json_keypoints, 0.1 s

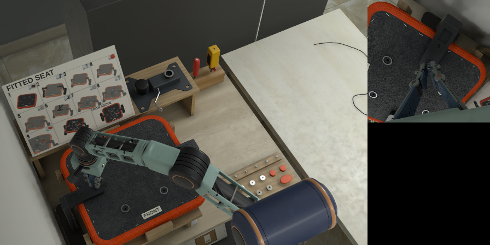R 520 402 296, 1 0 -100, 70 71 0, 10. Base. Camera -265 526 1865, 46 -27 -84, -47 -88 3
{"arm": {"points": [519.5, 402.2, 415.9, 509.7, 391.7, 295.8, 530.5, 412.7, 296.0]}, "base": [0.0, 0.0, 0.000]}

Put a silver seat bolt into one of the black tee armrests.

{"arm": {"points": [519.5, 402.2, 409.8, 513.1, 395.1, 289.8, 527.2, 409.3, 289.9]}, "base": [0.1, -0.2, -0.001]}
